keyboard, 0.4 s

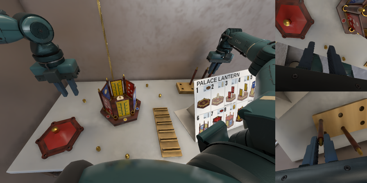R 463 356 571, 0 100 0, -100 0 9, 13. L -251 269 288, -1 100 -1, 99 1 17, 28. Base. Head -28 43. Camera 528, 0 68 74, 100 0 0

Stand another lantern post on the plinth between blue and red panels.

R> a21 r37 s6 x13
